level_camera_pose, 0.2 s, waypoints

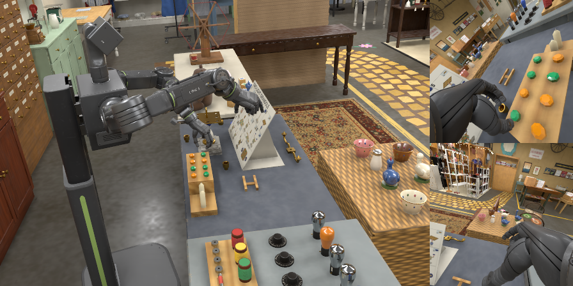R 80 563 1313, 5 87 48, 99 0 -11, 53, tips 12 -5 104, 12 84 105, 5 37 62, -8 34 55, -18 33 50. L -109 825 1576, 0 100 0, -91 0 41, 33, tips 13 -16 104, 20 -62 105, 5 -62 106, -8 -34 55, -18 -32 50. Base. Camera 961, -3 46 89, 100 7 0
R520641578505587548599500489053t500500500i500500500m500500500r500500500l500500500 L473706644500600500409500541033t500500500i500500500m500500500r500500500l500500500 B500500500

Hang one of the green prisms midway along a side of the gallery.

Ri499499500m500500499l500501499 L473710644500600500409500541033l500500499
